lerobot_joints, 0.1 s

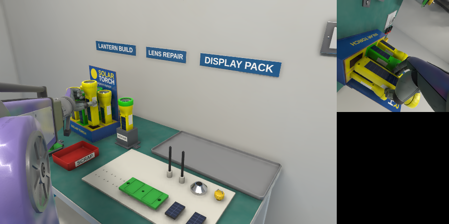R joints -59 73 152 -116 -22 35, 557 637 165, 99 3 -14, -3 100 0, 35, tips 15 23 122, 23 73 123, 6 73 123, -8 29 65, -16 31 57. Torso joints 689. Base. Camera 83 -202 490, 70 61 -37, 67 -75 2
{"j1.pos": -58.8, "j2.pos": 73.4, "j3.pos": 152.1, "j4.pos": -116.1, "j5.pos": -22.2, "j6.pos": 34.9, "grip.pos": 37, "thumb_x.pos": 15.0, "thumb_y.pos": 23.0, "thumb_z.pos": 121.7, "index_x.pos": 23.4, "index_y.pos": 72.7, "index_z.pos": 122.8, "middle_x.pos": 6.5, "middle_y.pos": 72.9, "middle_z.pos": 122.6, "ring_x.pos": -7.9, "ring_y.pos": 28.5, "ring_z.pos": 64.9, "little_x.pos": -16.5, "little_y.pos": 31.2, "little_z.pos": 56.7, "t1.pos": 689.5, "forward.pos": 0.0, "left.pos": 0.0, "turn_left.pos": 0.0}

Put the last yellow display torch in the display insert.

{"j1.pos": -58.8, "j2.pos": 72.5, "j3.pos": 156.0, "j4.pos": -118.2, "j5.pos": -22.5, "j6.pos": 37.6, "grip.pos": 22, "thumb_x.pos": 17.7, "thumb_y.pos": 52.1, "thumb_z.pos": 111.6, "index_x.pos": 21.7, "index_y.pos": 57.2, "index_z.pos": 119.8, "middle_x.pos": 5.9, "middle_y.pos": 57.4, "middle_z.pos": 117.5, "ring_x.pos": -8.1, "ring_y.pos": 28.6, "ring_z.pos": 62.8, "little_x.pos": -15.9, "little_y.pos": 31.3, "little_z.pos": 57.7, "t1.pos": 689.5, "forward.pos": 0.0, "left.pos": 0.0, "turn_left.pos": 0.0}
